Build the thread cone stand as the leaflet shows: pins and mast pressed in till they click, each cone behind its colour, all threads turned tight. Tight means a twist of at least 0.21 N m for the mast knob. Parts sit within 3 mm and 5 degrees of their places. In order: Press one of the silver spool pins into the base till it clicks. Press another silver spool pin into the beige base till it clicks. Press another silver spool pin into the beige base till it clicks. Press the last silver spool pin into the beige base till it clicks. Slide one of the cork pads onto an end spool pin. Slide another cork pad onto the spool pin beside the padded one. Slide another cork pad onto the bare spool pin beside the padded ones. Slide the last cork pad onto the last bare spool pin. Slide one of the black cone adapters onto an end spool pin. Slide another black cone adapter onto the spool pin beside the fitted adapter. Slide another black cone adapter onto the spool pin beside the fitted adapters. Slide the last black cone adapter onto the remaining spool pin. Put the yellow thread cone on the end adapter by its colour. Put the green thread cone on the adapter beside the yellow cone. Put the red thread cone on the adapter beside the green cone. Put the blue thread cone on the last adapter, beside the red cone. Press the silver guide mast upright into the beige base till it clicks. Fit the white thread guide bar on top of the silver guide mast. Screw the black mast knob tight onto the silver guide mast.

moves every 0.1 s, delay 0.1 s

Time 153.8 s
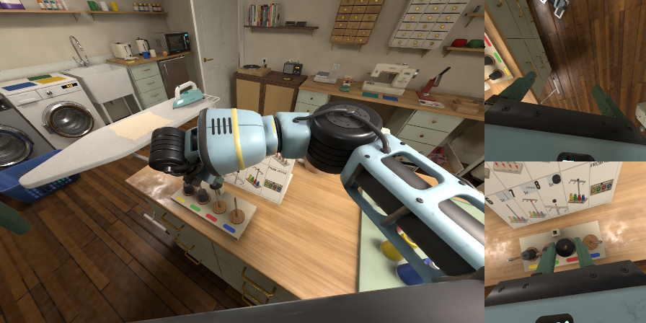C542 R476599337526586543586500449036e538543308 L392570273500600500414500448110e352546216

R500500500
hold
R499500500
hold
R499500500
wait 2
R499505498499500502500
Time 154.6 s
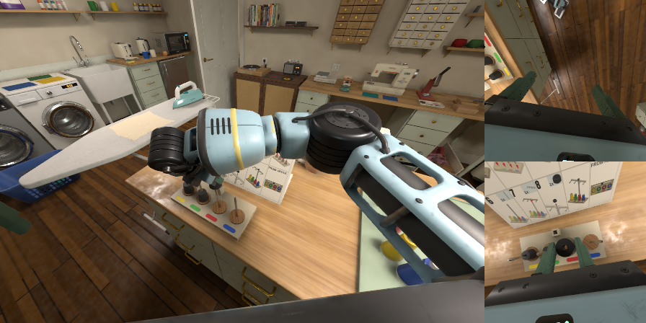C542 R476599337526586543586500449036e538543308 L392570273500600500414500448110e352546216

R499509497499500503500
R500512498499500502500
R500515499
R500523500500500501500
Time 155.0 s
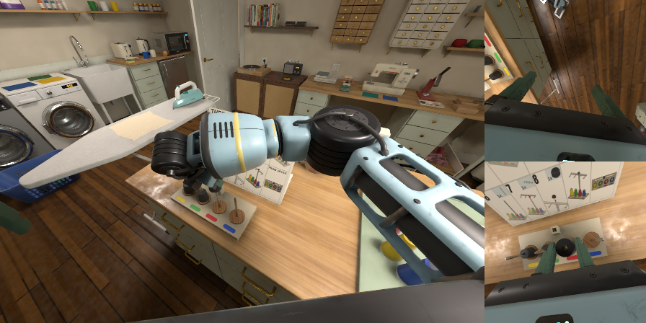C542 R476602336524588542586502449036e539545308 L392570273500600500414500448110e351546216

R500531501
R501540501
R501544500
R500539500
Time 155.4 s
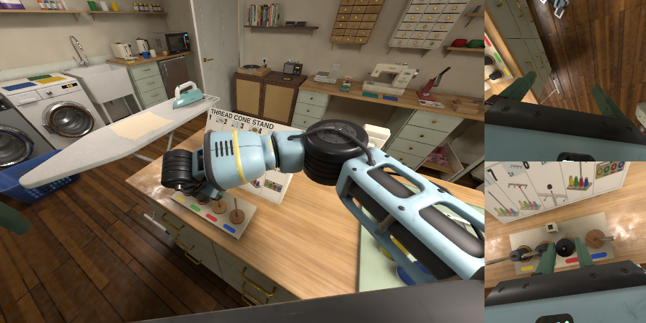C542 R476616336523588542586502448036e538552308 L392570273500600500414500448110e352546216

R500529500
R500519500
R500512500500500500518
hold
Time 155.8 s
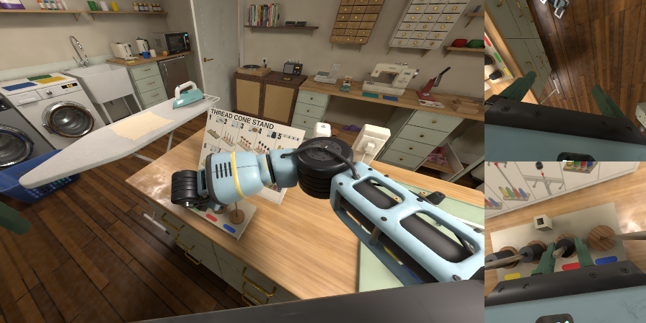C542 R476629337523588542586502449036e537560307 L392570273500600500414500448110e352546216

hold
hold
R500500500
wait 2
R500495500
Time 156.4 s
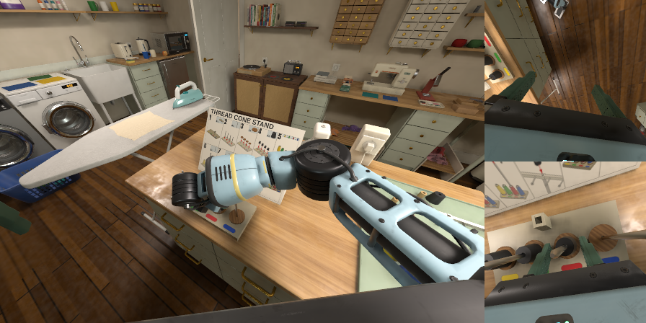C542 R476631337523588542586502448054e537561307 L392570273500600500414500448110e352546216

R500488501500500500504
R501476501
R501464500
R506454501500501500500
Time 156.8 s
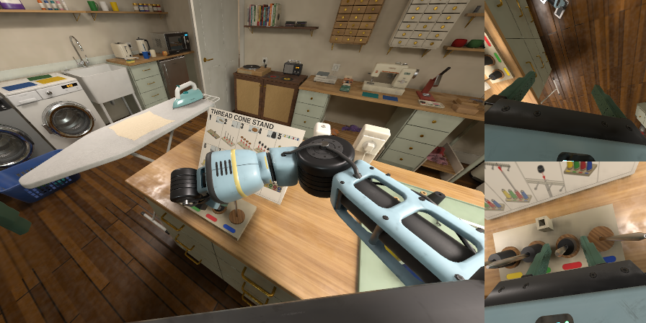C542 R476625337523588542586502448058e538558308 L392570273500600500414500448110e352546216

R514452501e516469505
R527458502500503500500
R538467503500504499500
R547479503500505499500
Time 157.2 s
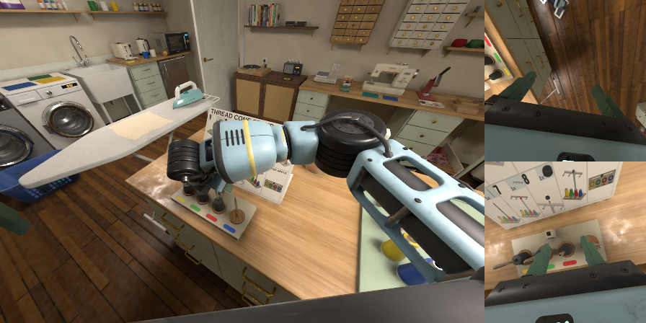C542 R483605337524588542585503447058e546545310 L392570273500600500414500448110e352546216

R552490503500506500500
R554499503499506500500
R554504503499506499500
R554507503500506499500
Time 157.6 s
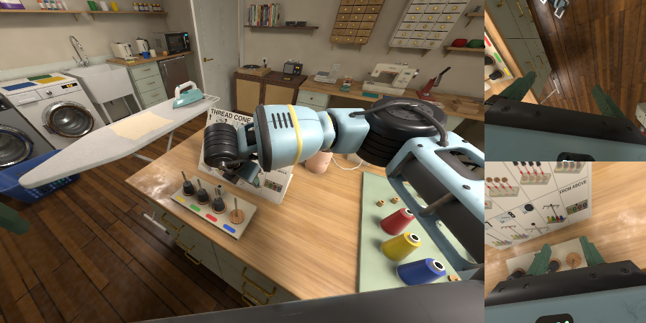C542 R505599338527588540580502440058e566542310 L392570273500600500414500448110e352546216

R554508503500506499500e546500491
R554508503500506500500e545500488
R553507503500506500500e544502485
R553507503499505499500e543503483
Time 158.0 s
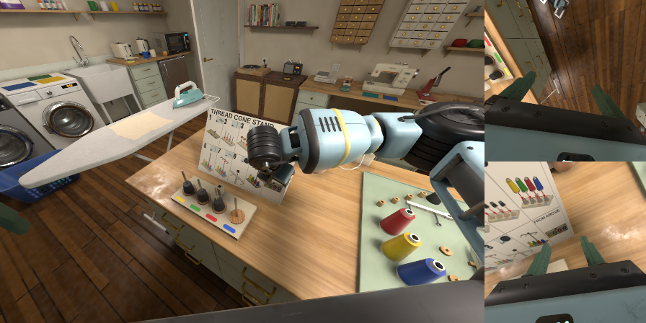C542 R529603339531587537574502433058e586542307 L392570273500600500414500448110e352546216

R553507503499505499500e540503481
R554508502500506499500e540504478
R554506503500506500500e538503475
R553508502500506500500e536504474
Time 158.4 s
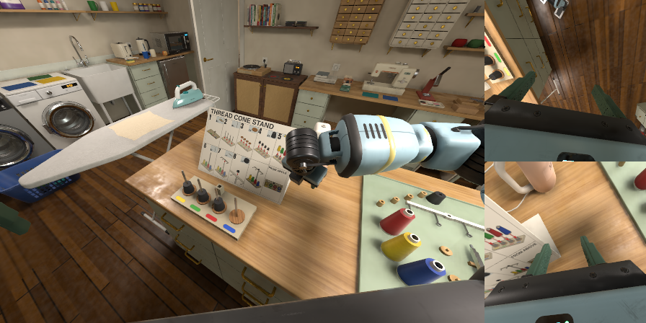C542 R553606340535587534568501427058e605544298 L392570273500600500414500448110e352546216

R553508502500506499500e534504473
R553507503500505499500e530505473
R553506503500505500500e527504472
R553507503500506500500e525504472
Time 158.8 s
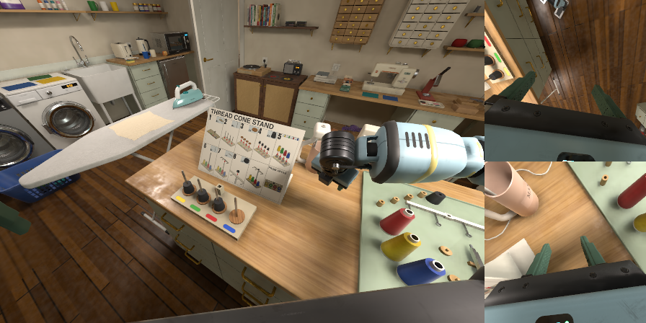C542 R576609341538587531562501422058e620546286 L392570273500600500414500448110e352546216

R554506503500506499500e521504473
R553507502500506499500e519505474
R553507503500505500500e516504476
R553508502499505500500e514504478
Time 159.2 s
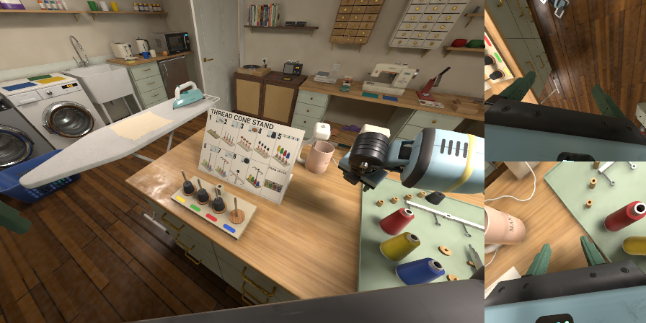C542 R600612343541587528555501416058e630548274 L392570273500600500414500448110e351546216

R553505503500506500500
R553507502500506499500
R553507503500506499500
R553508503500505500500
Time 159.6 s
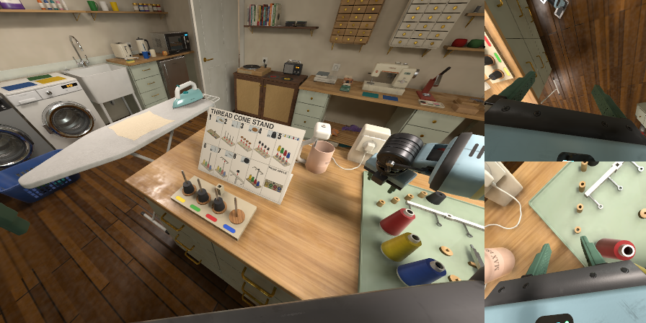C542 R624615343543587523548500412058e635549265 L392570273500600500414500448110e352546216

R553507503500505500500
R552507502500506499500
R553507503501506499500e500500499
R553507503500505500500e498498504
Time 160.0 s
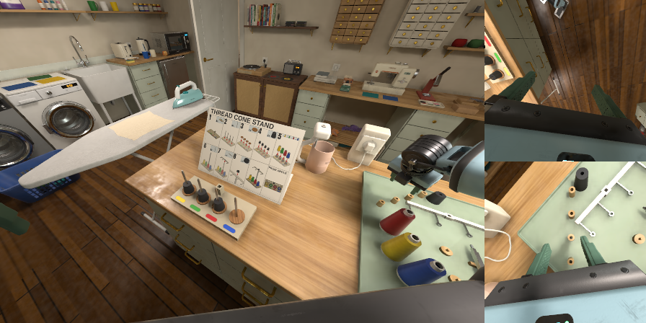C542 R648618344545587519540500408058e637551261 L392570273500600500414500448110e351546216

R552507503500505500500
R552508502500506499500
R551507503500505499500
R548508503500505500500
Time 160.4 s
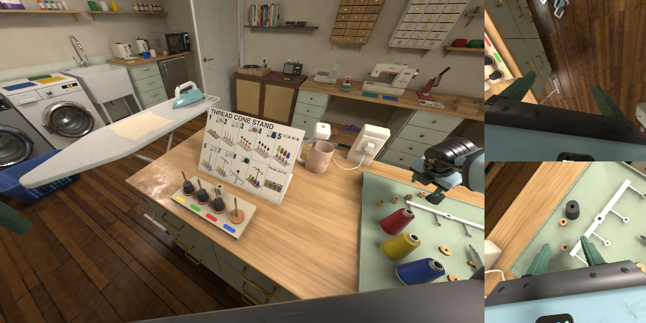C542 R672622346547587515532500405058e635552265 L392570273500600500414500448110e352546216

R543509503500505500500
R532510503
R520512503501502500500
R510509502
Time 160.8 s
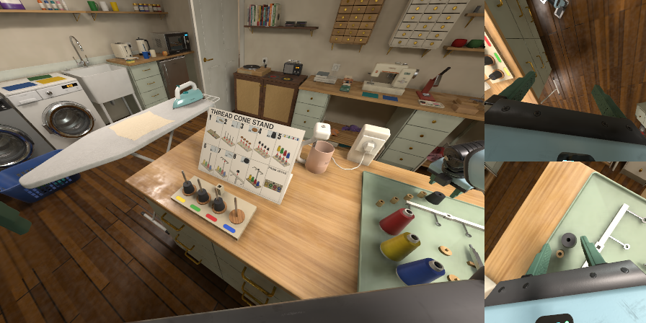C542 R691626346548587512525499403058e629557274 L392570273500600500414500448110e351546216

hold
hold
hold
hold
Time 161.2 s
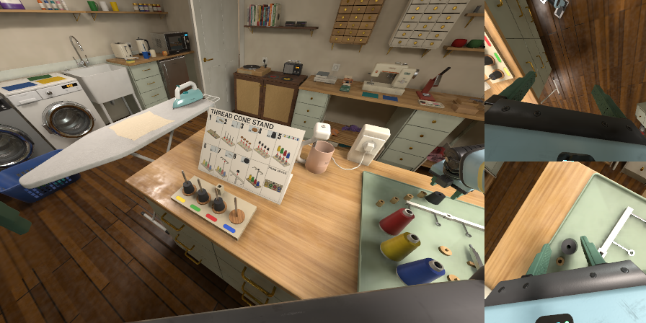C542 R693628347548587512524500403058e627560278 L392570273500600500414500448110e352546216

R499507499
R499515497499500499500
R499519497
R499518499500500500460
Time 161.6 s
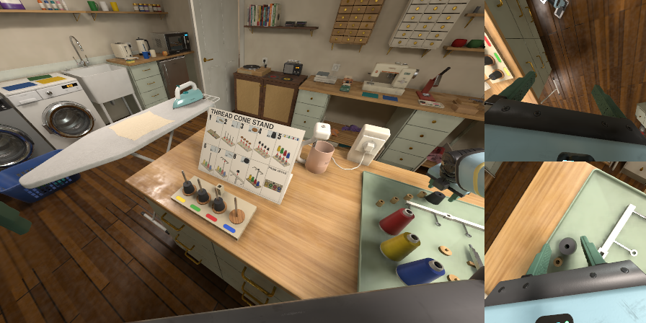C542 R693632346549586512524499403058e626561278 L392570273500600500414500448110e352546216

R500512499500500501460
R500505500500500500460
R500501500500500500460
R500500500500500500490
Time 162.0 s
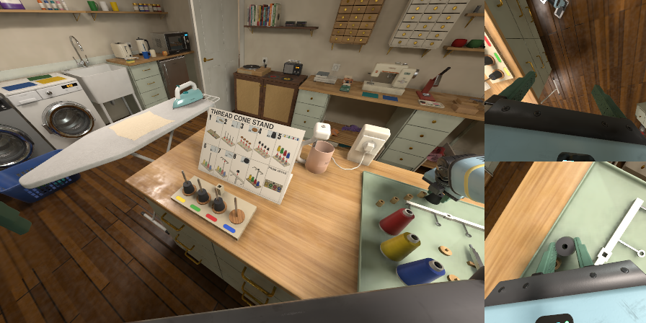C542 R693636346549587512524499403034e624565279 L392570273500600500414500448110e352546216

R500500500500500500490
R500500500500500500490
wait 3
R500498500
R499494500
R494484499500499500500
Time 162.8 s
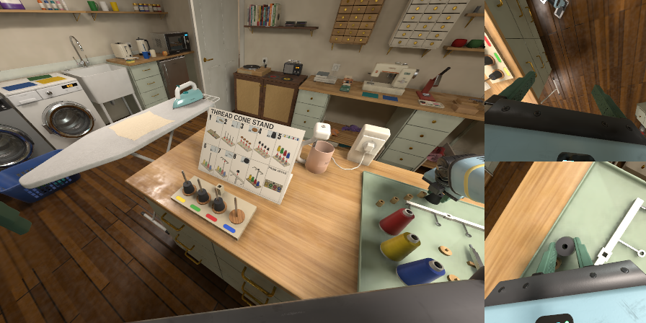C542 R693636346549587512524499403033e624565279 L392570273500600500414500448110e352546216

R486476499500498500500
R474477497500497500500
R464484496500496500500
R456488496500495500500
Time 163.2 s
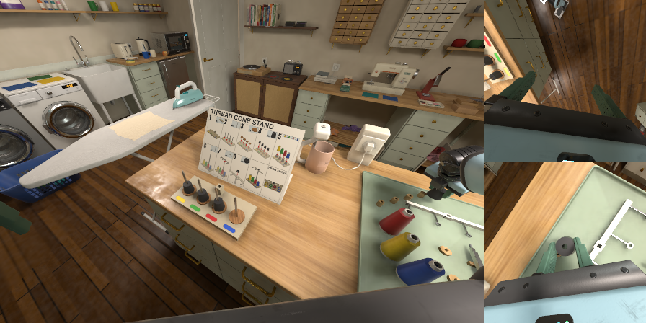C542 R686628345548587513527499404033e632556271 L392570273500600500414500448110e351546216

R450490495500495500500
R447491495500494500500
R446492495500494500500e505493489
R445492495500494500500
